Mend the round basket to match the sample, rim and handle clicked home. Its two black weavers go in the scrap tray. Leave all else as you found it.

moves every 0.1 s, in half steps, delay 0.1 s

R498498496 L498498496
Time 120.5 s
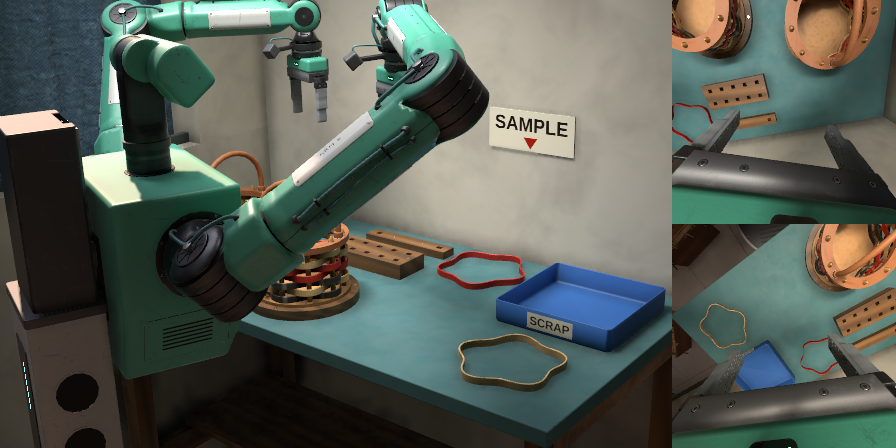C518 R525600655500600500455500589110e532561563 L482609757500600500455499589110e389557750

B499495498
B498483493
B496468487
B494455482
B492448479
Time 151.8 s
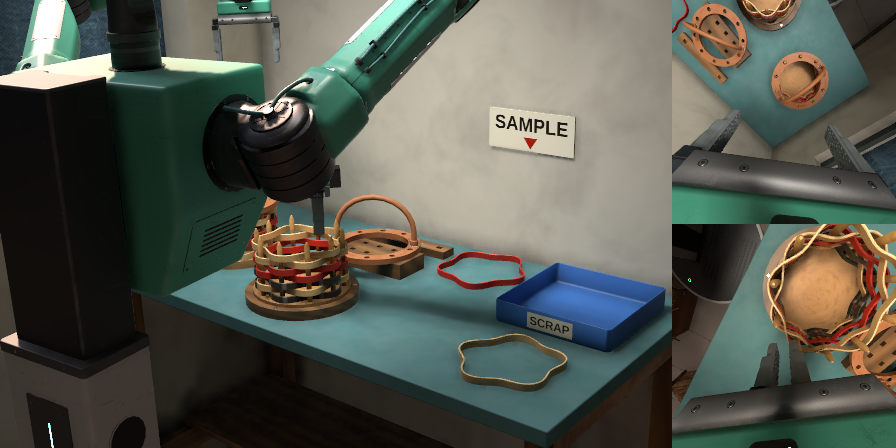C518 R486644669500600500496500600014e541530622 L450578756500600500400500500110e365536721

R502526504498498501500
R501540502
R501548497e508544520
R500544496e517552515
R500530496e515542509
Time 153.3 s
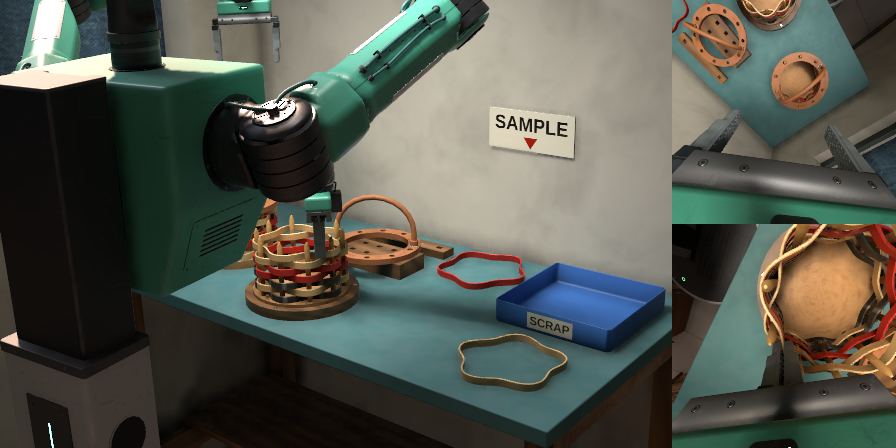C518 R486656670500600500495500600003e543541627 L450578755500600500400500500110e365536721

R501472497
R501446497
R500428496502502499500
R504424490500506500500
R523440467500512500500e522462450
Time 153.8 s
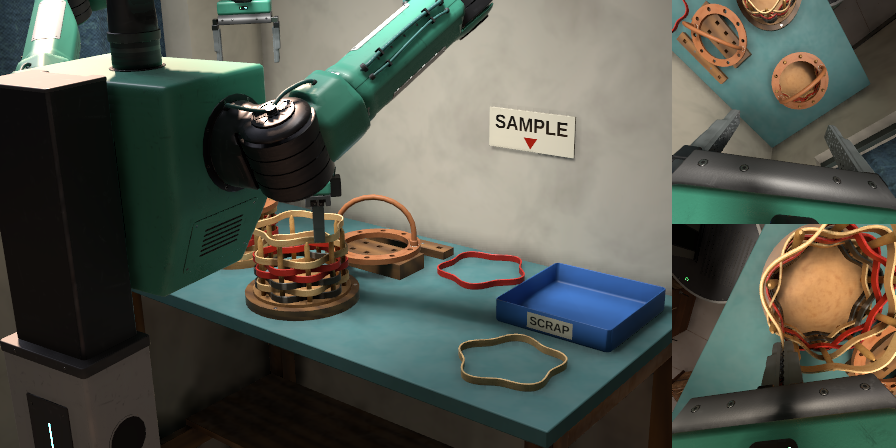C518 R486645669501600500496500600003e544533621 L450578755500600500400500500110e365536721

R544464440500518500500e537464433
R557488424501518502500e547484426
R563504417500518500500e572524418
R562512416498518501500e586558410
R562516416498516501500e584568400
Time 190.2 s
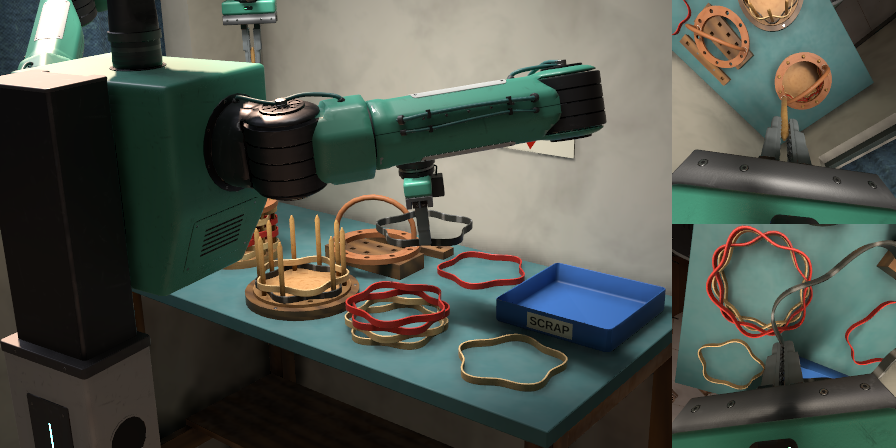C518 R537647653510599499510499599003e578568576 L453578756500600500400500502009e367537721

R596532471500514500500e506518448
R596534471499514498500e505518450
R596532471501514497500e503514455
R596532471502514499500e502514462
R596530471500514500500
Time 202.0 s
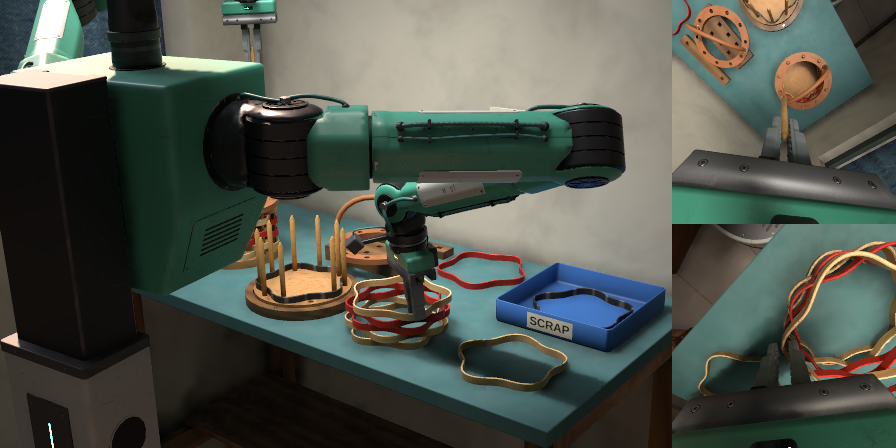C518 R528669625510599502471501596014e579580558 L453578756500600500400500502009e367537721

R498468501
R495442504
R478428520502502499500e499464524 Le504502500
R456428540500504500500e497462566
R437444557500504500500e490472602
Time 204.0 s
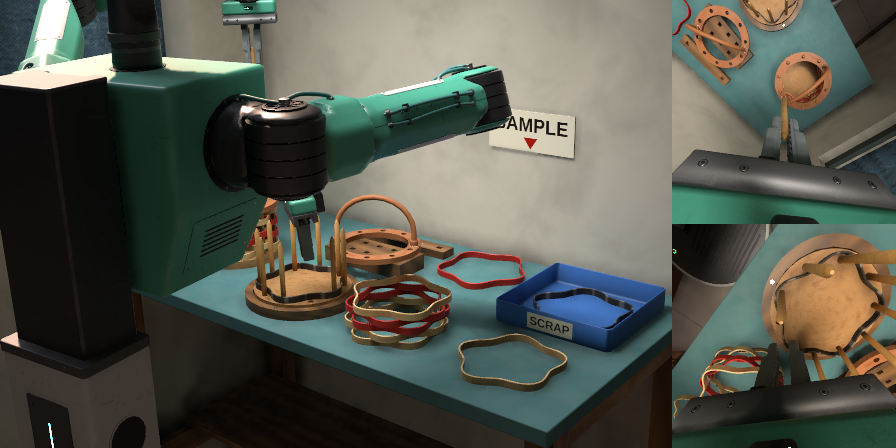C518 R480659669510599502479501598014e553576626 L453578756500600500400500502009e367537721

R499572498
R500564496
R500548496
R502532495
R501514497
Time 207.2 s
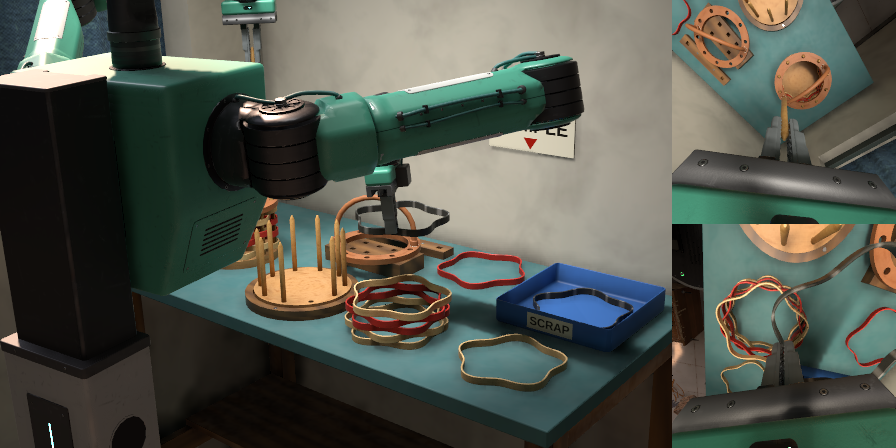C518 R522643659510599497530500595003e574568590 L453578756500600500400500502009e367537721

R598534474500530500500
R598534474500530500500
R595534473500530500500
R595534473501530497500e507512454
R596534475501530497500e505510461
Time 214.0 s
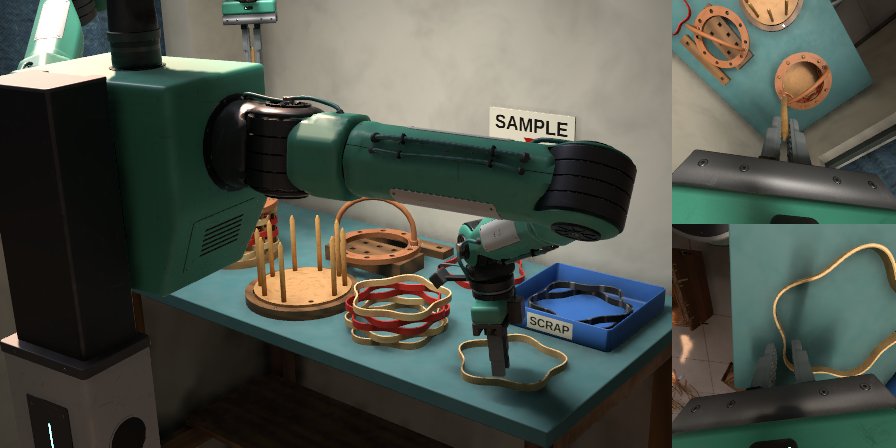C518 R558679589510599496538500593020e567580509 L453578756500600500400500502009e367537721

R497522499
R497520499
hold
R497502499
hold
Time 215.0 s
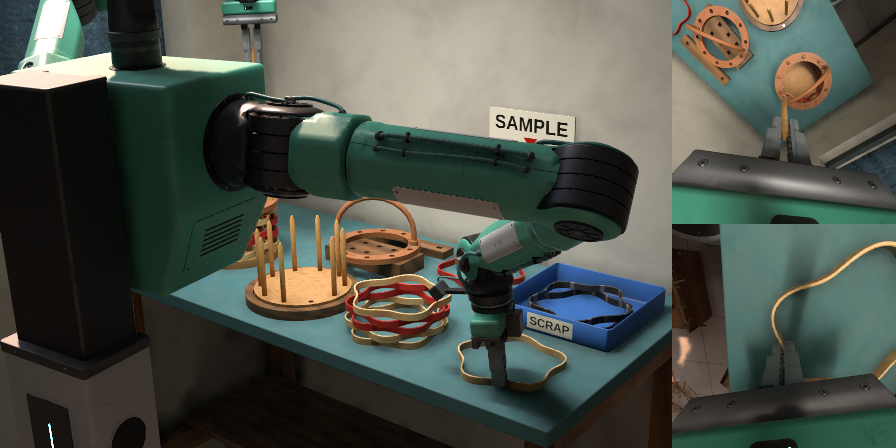C518 R558684589510599496538500593003e569581512 L453578756500600500400500502009e367537721

R499454498
R498430501
R496416502500498500500
R485416515500494500500
R463424537500488500500
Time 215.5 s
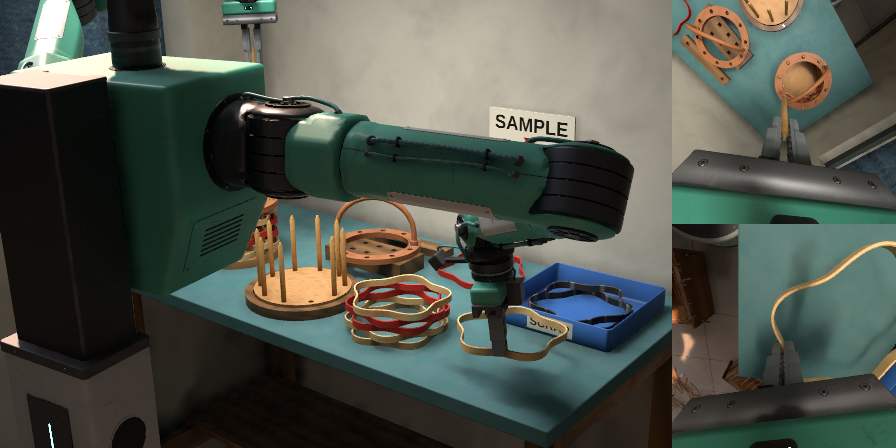C518 R557666590510599497536500593003e565579505 L453578755500600500400500502009e367537721

R444438558498484501500
R432454572498482501500e547490593 Le504502500
R426464576500484500500e550486614
R424466577502484499500e544484620
R421468576501484502500e537484630
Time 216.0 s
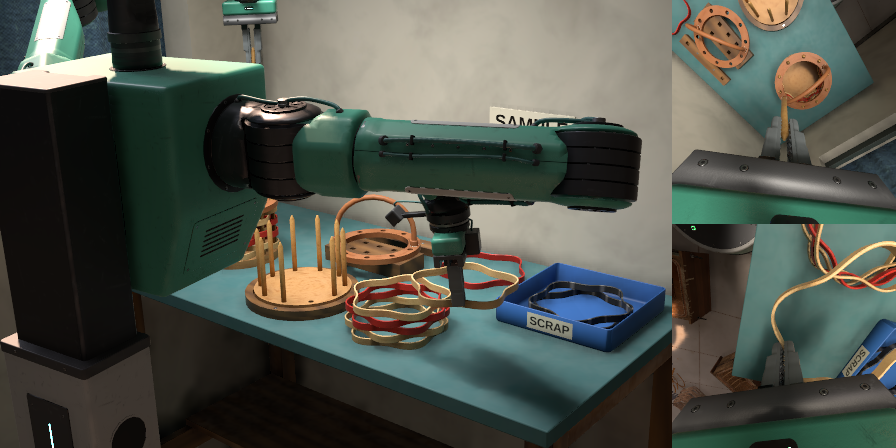C518 R541655606511599497523500597003e573577523 L453578756500600500400500502009e367537721

R423466575501484502500e526482636
R423466575500484500500e517484640
R424466577500484500500e505482643
R424470577501484502500e496482636
R424474577501484502500e484486634
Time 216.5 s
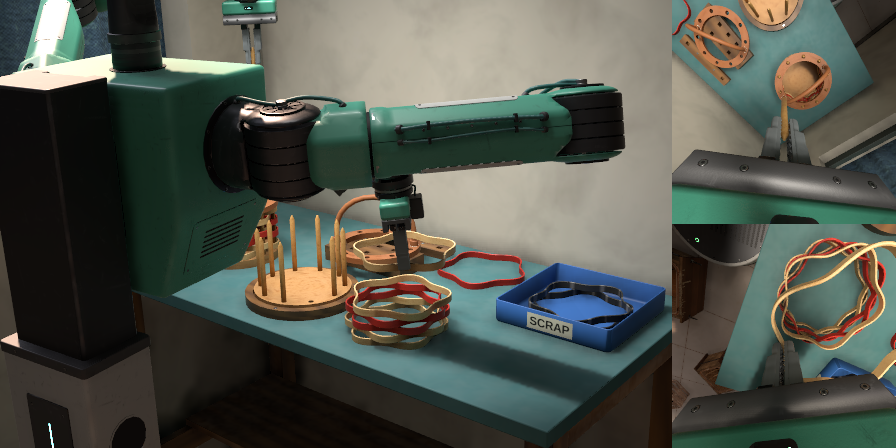C518 R519645629511599499506501600003e579571567 L453578756500600500400500502009e367537721

R422478578502484499500e477486633
R422484578502484499500e464492632
R422490578501484502500e458496622
R420496579501484502500
R421498581503484501500
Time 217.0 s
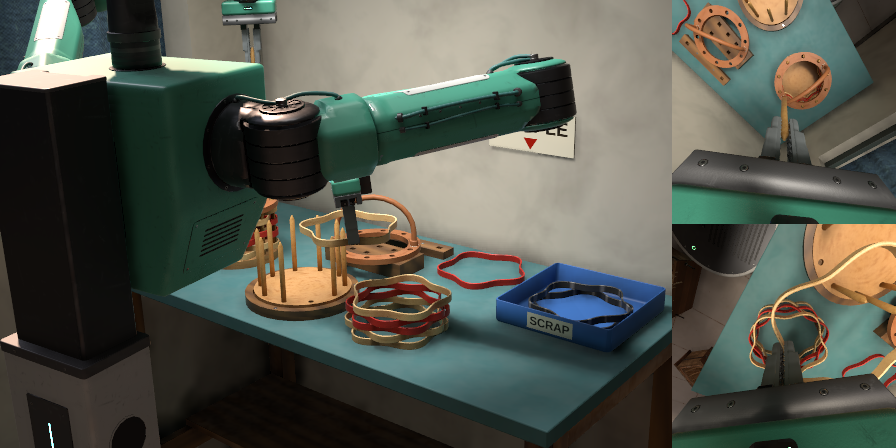C518 R500642649511599500492501600003e572569596 L453578756500600500400500502009e367537721

R422500578502484499500
R430502570502486499500
R440506560501488502500
R458506539501490502500
R483504516
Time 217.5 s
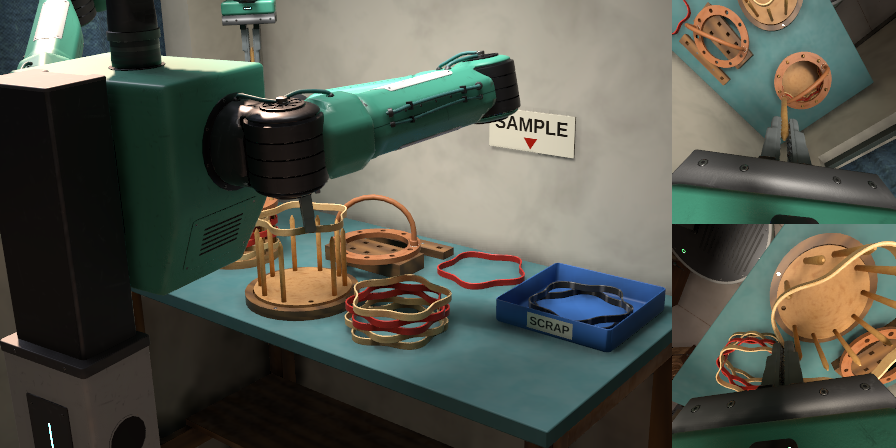C518 R481643668510599501479501598003e556571622 L452578756500600500400500502009e367537721

hold
hold
hold
hold
hold
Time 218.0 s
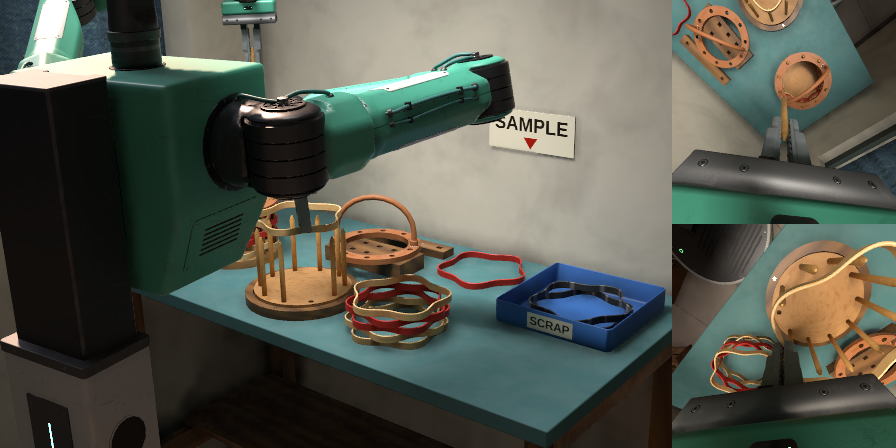C518 R480643669510599502478500598003e554572624 L453578756500600500400500502009e367537721

hold
hold
R504512494500502500500
R506528493e500510500
R504538494502502499500
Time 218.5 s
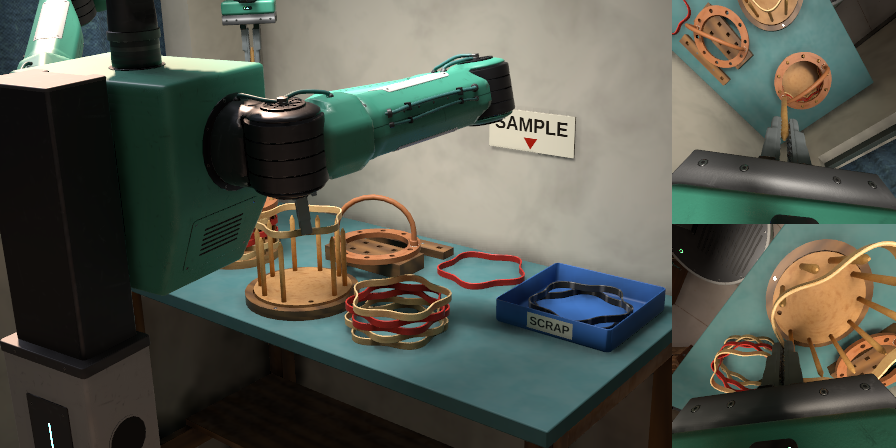C518 R480646669510599501479501598003e554573624 L453578756500600500400500502009e367537721

R501542497
R499554498
R501562497
R500568496
R501568497
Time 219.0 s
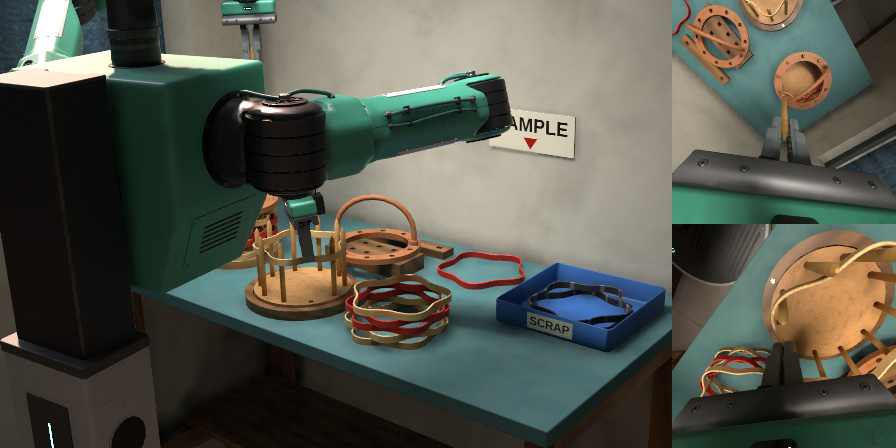C518 R480660669511599502480500598003e554579625 L453578756500600500400500502009e367536721

R501564497
R500560496
R501546497
R501532497
R501516497
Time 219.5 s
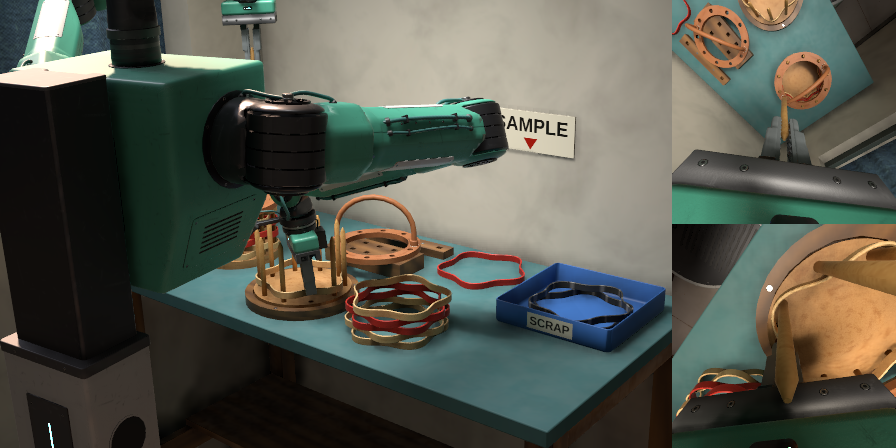C518 R480675669510599502479500598003e552590625 L453578756500600500400500502009e367536721

hold
hold
hold
R499498498500500500511
hold
hold
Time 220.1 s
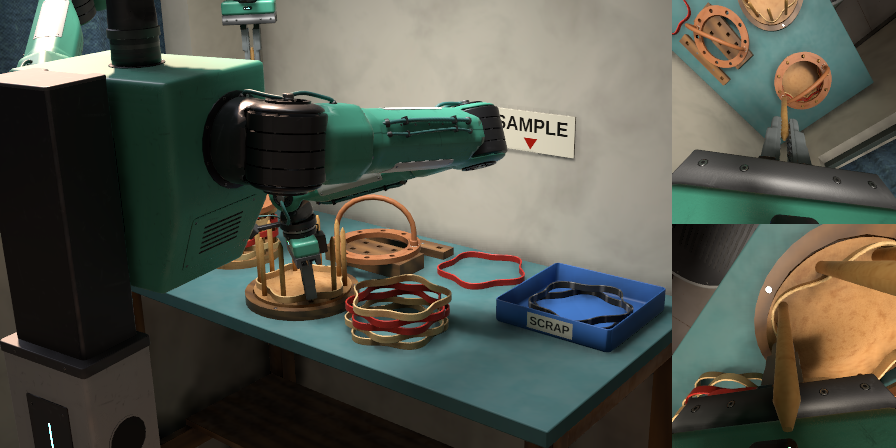C518 R480677669510599502479500598013e552591625 L453578756500600500400500502009e367536721

hold
R500484496
R501458497
R501436497
R499426498
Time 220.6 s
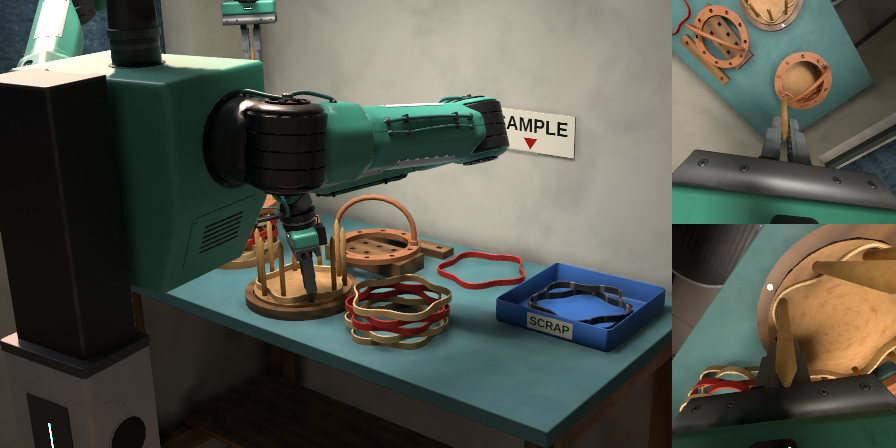C518 R480671669510599502479500598014e552589625 L453578756500600500400500502009e367536721

R499422498
R501420497
R501420497
R499422498
R510430487
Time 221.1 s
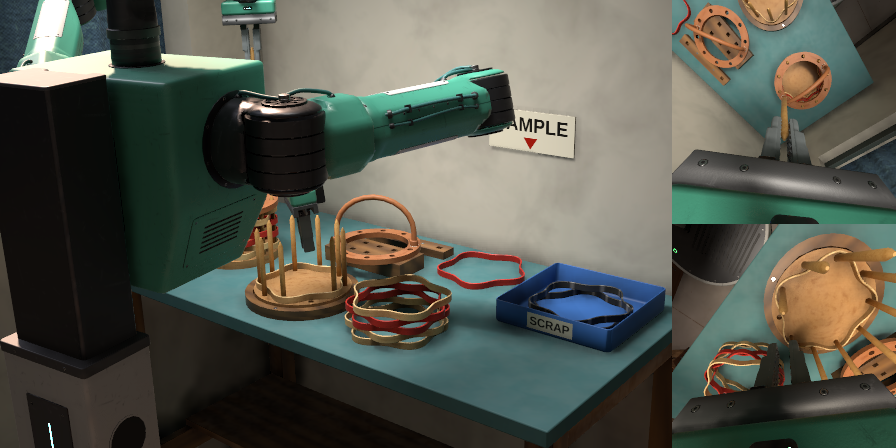C518 R480648669510599502479500598014e555575624 L453578756500600500400500502009e367536721

R527442471
R548470454500498500500
R563506439500496500500
R569530432498498501506e551510420
R570536430500498500500e550514412
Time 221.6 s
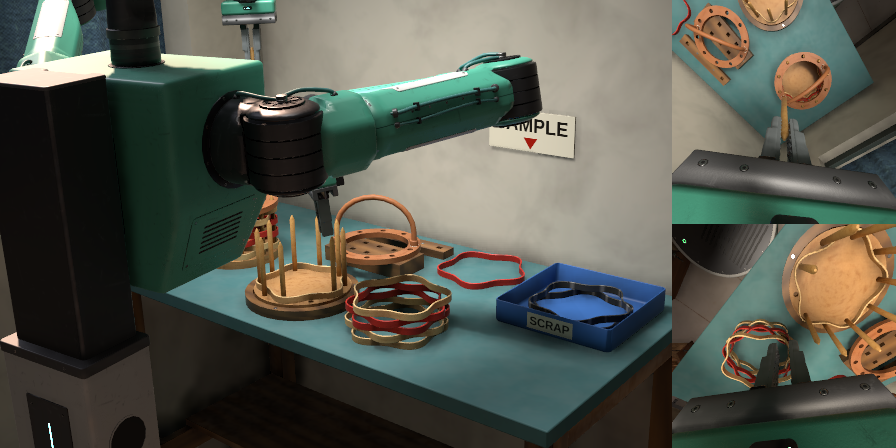C518 R493644656510599502478500597016e566571608 L453578756500600500400500502009e367536721

R569536432e548512406
R569536432500498500500e542516402
R569534432
R570534430500498500500
R570536430499496498500
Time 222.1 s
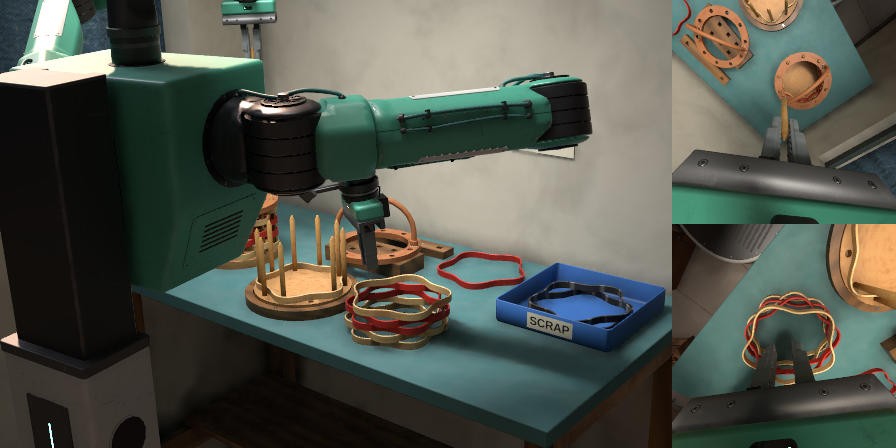C518 R511653641510599503476499597020e575574586 L453578756500600500400500502009e367536721

R570536434
R562532440500498500500
R552526448
R535516464e498500449
R515508483
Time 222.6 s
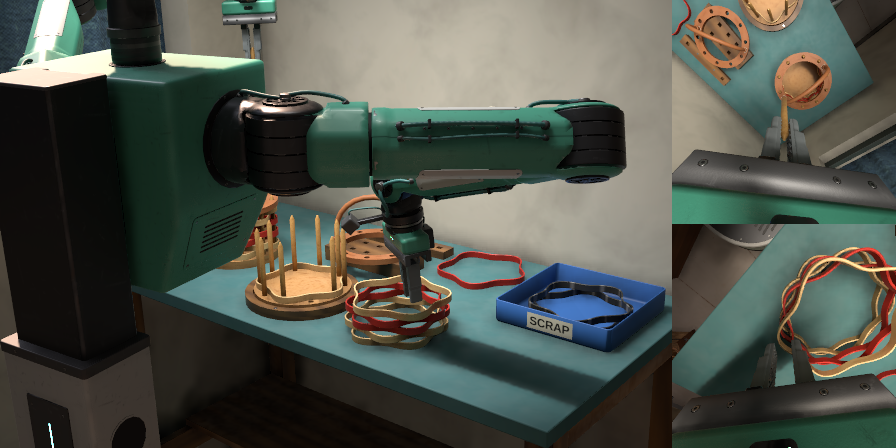C518 R528662625510599503474499597020e579578558 L453578756500600500400500502009e367536721

hold
R498498501
hold
hold
hold
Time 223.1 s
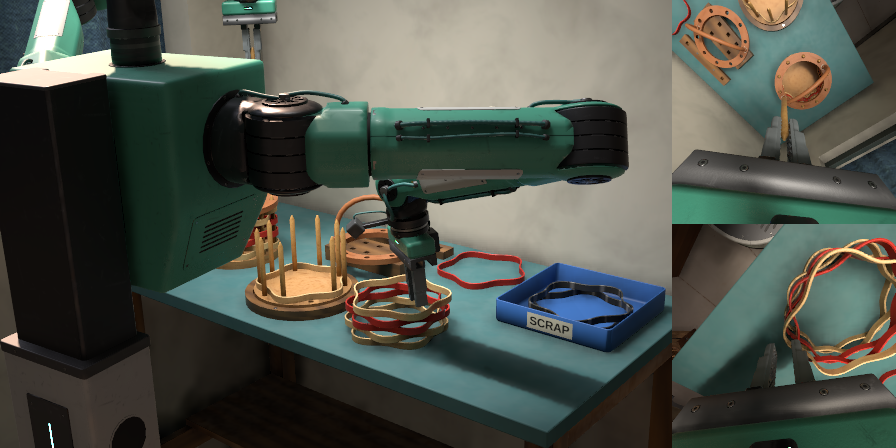C518 R529662624510599503474500597020e579578554 L453578756500600500400500502009e367536721

R497498499
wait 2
R497498499
hold
R499500498500498500500
R497508499
R496516502
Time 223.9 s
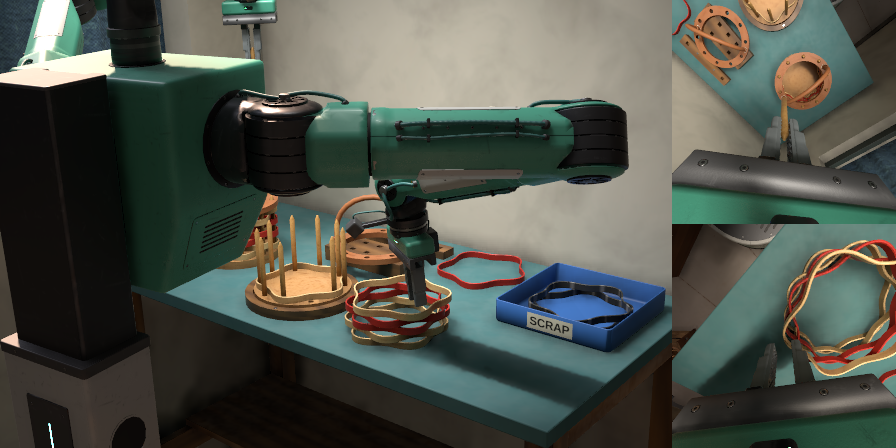C518 R528662624510599503473500596020e579578555 L453578756500600500400500502009e367536721

R496522502499500498500
R497524499
R499522498
R499518498
hold
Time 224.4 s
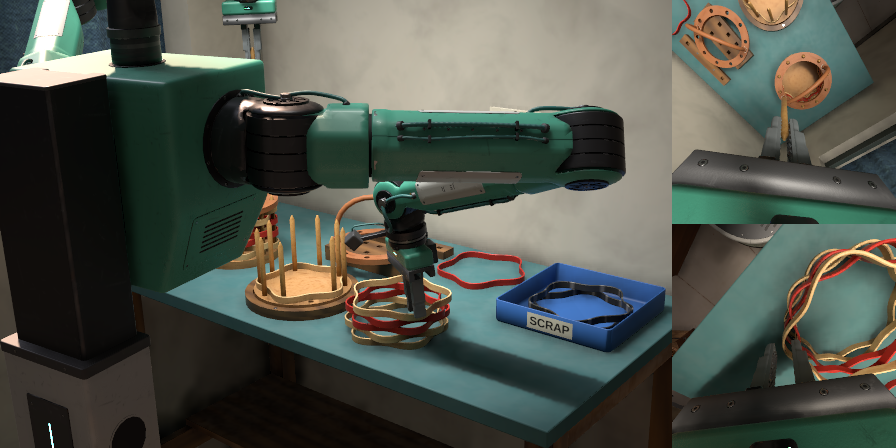C518 R528668624511599503473500596020e579581557 L453578756500600500400500502009e367536721

hold
hold
R499498498500500500480
hold
hold
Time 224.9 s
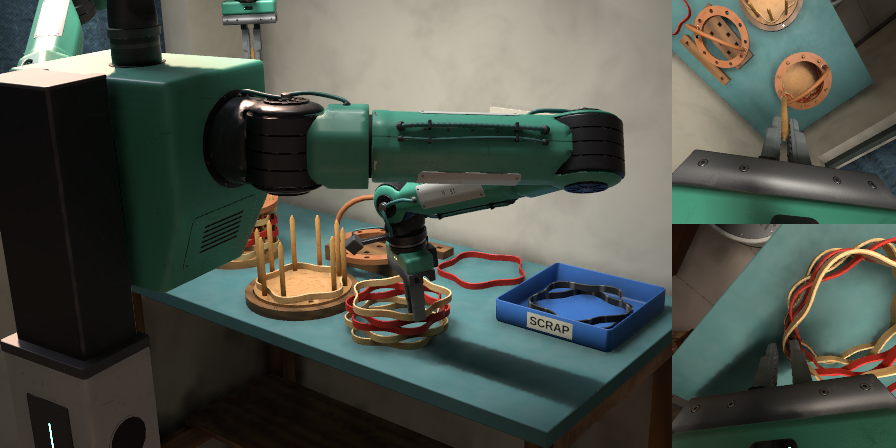C518 R528669624511599503473500596006e579581557 L453578756500600500400500502009e367536721

hold
R497484499
R496460502
R490434506
R480416515e501460519
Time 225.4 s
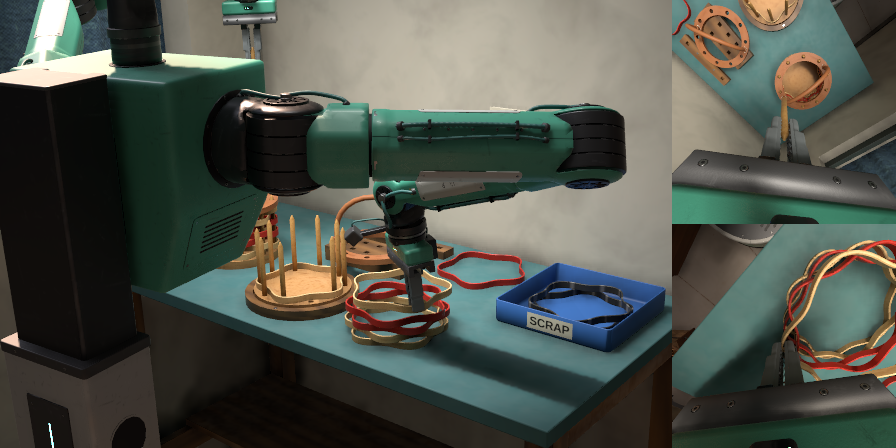C518 R528664625511599503473500596004e579580557 L453578756500600500400500502009e367536721

R468414526500502500500e501456543 Le504498500
R455420538e495460567
R442436548498502501500e493466587
R432452556
R426472561500502500500
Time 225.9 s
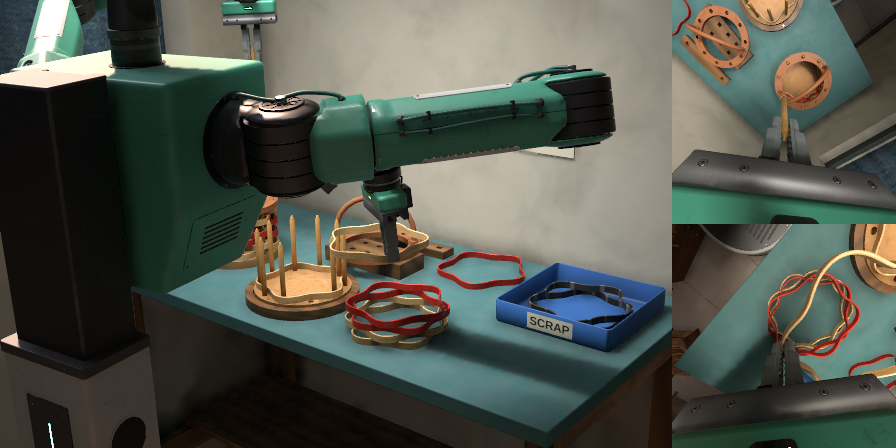C518 R514643636511599502474501597004e578568576 L453578756500600500400500502009e367536721

R422490563
R421498565502502499500
R421500565503502501500e455502610
R423500565501502502500e448500604
R422500563501502502500
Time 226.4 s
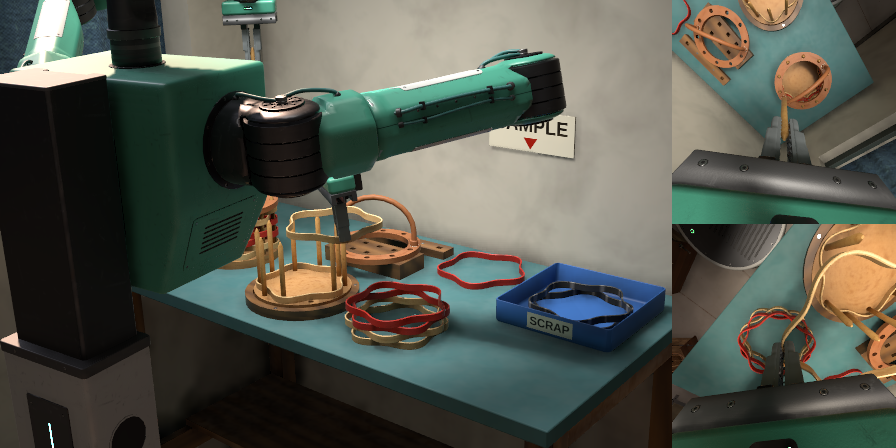C518 R495642652511599502476501597004e569568602 L453578756500600500400500502009e367536721

R431502557
R442508548502502499500
R463506531
R483502511
hold
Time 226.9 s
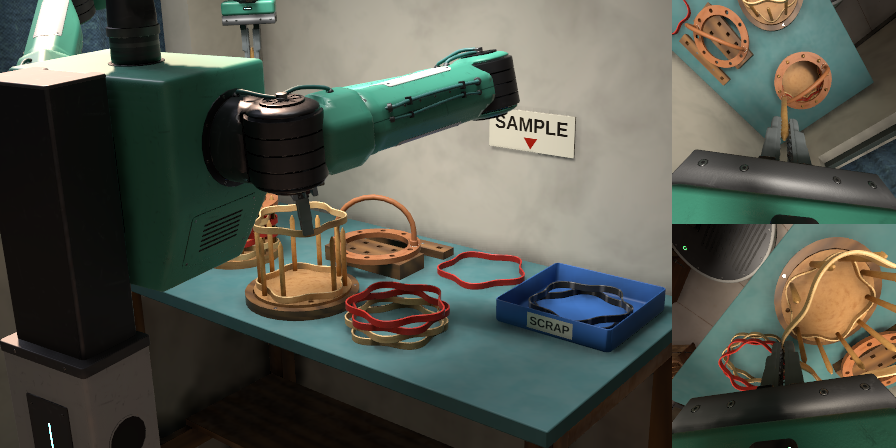C518 R480643665511599501478501598004e556570622 L453578756500600500400500502009e367536721

hold
hold
hold
hold
R501500497
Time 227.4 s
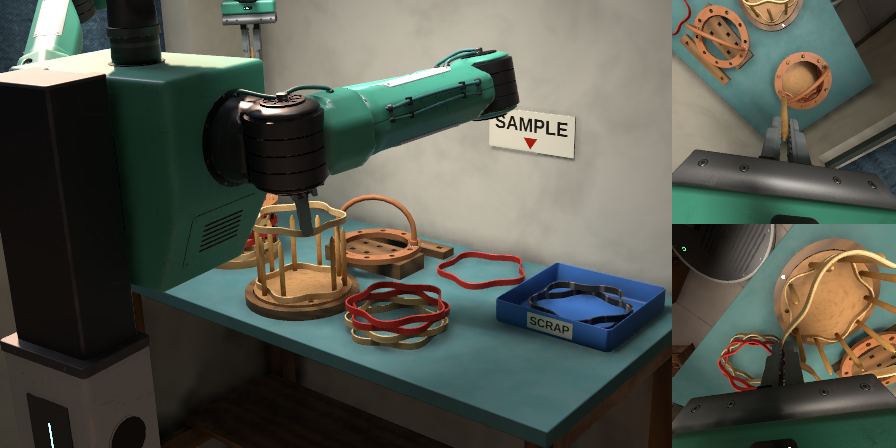C518 R480643665511599502478501598004e556570622 L453578756500600500400500502009e367536721

hold
hold
hold
R504510498
R504524500
R504534498
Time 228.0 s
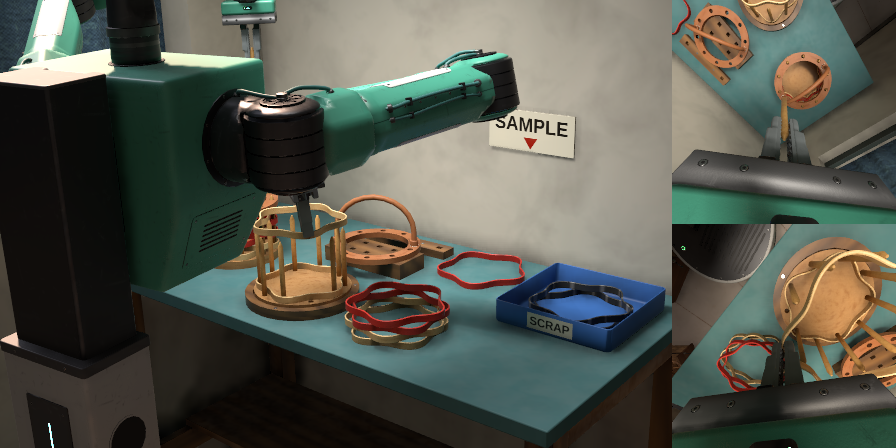C518 R481645665511599502478501598004e556570622 L453578756500600500400500502009e367536721

R501538497
R501546497
R500556496
R498562496
R499562498
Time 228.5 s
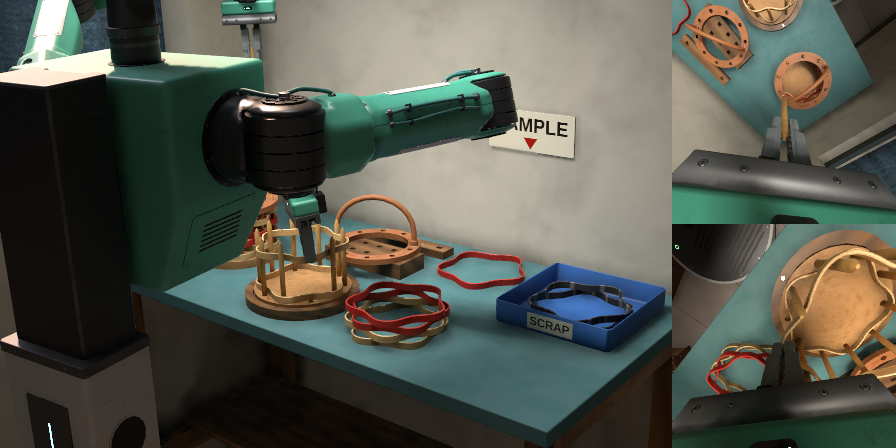C518 R481660665511599502478501598004e555580623 L453578756500600500400500502009e367536721

R501556497e493528505
R501552497
R500540496
R500526496
R501514497
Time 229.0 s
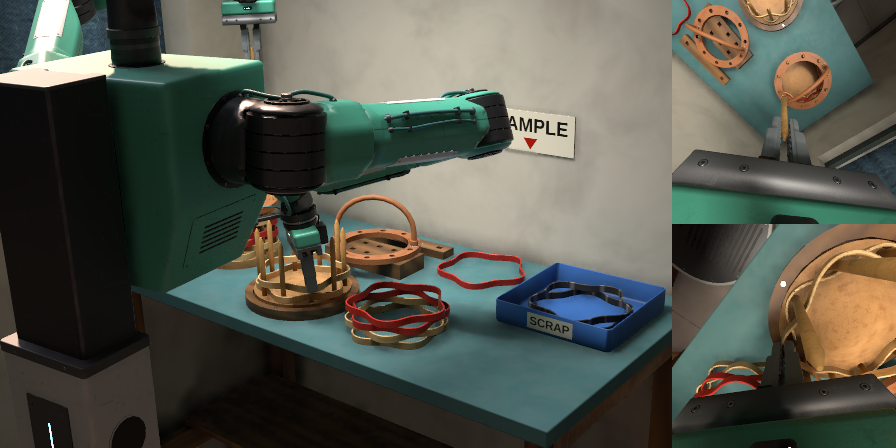C518 R481672665511599502478500598004e553587624 L453578756500600500400500502009e367536721

R501504497
hold
hold
R501498497500498500511
hold
hold
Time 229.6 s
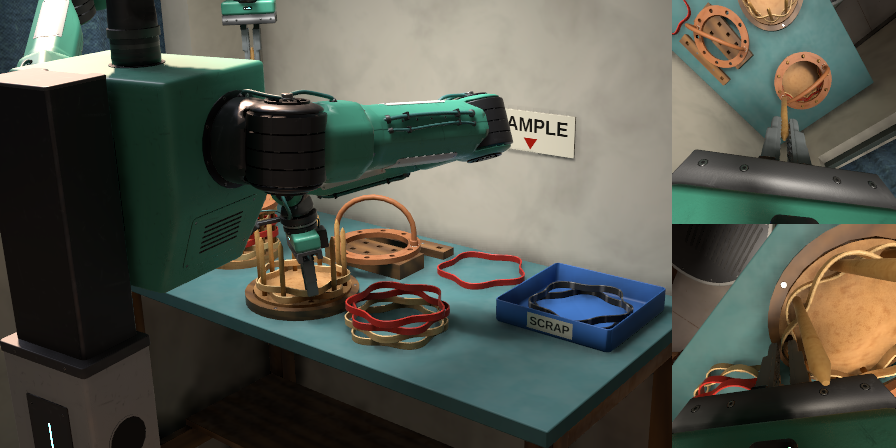C518 R481673665511599502477501597015e553587624 L453578756500600500400500502009e367536721

hold
R499484498
R499456498
R499432498
R501420497
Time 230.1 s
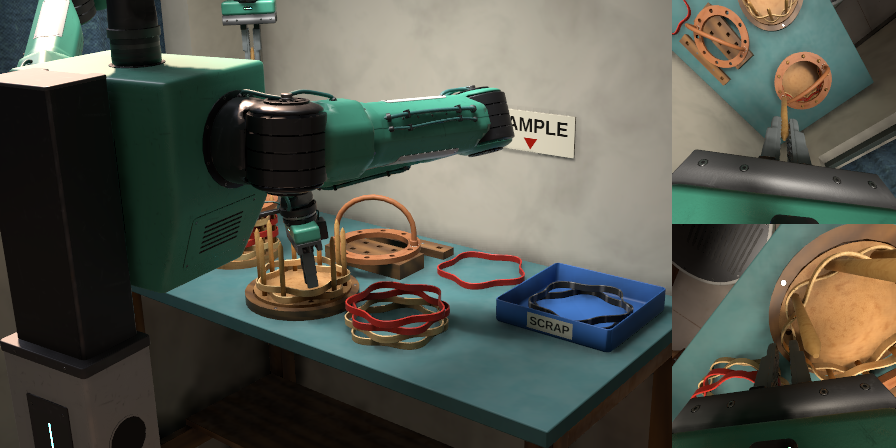C518 R481667665511599502477501597015e554585624 L453578756500600500400500502009e367536721

R501418497
R499418498
R504416500500502500500
R516416502
R540438507
